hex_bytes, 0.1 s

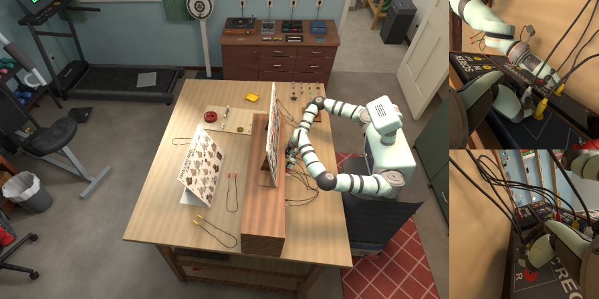R 300 1369 988, -52 78 -36, -9 -47 -88, 0, tips 16 31 89, 16 47 90, 6 37 57. L 283 1249 998, -45 81 -36, -16 -47 -87, 2, tips 19 -29 90, 15 -50 92, 5 -38 53. Base. Camera 1413, -5 76 65, 100 6 0

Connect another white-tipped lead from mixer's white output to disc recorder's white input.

8047F97DF800800800DD08008008007FD8188028008008008157F97DF800800800EFC80481D8048017F17FB800800800804800800
